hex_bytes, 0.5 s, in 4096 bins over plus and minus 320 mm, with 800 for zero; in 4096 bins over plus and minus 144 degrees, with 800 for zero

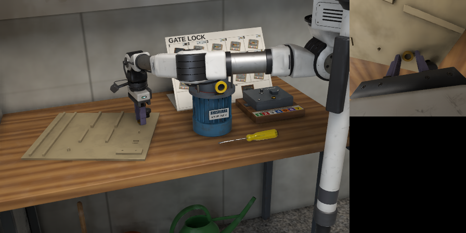R -156 634 1392, 0 100 1, -42 -1 91, 38. Base. Camera 663, -2 41 91, 100 5 0

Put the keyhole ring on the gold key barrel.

800800800800800800FFF800800800
